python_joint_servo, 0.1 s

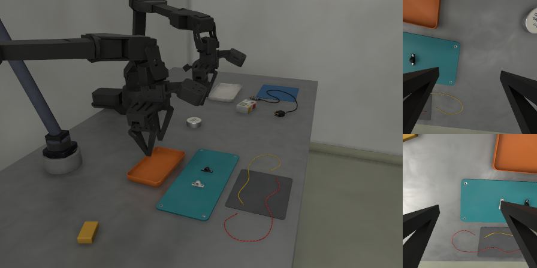R joints 53 13 84 -1 81 57, 321 -125 1017, 4 2 -100, 7 100 3, 66. L joints 44 16 79 -2 85 41, 380 171 1016, 2 3 -100, 5 100 3, 66. Camera 520 -700 1343, -15 88 -45, 99 17 0
right.servo_j([0.929, 0.231, 1.461, -0.014, 1.409, 0.998])
right.gripper.move(0.066)
left.servo_j([0.765, 0.284, 1.386, -0.030, 1.479, 0.714])
left.gripper.move(0.066)

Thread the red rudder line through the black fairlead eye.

right.gripper.move(0.063)
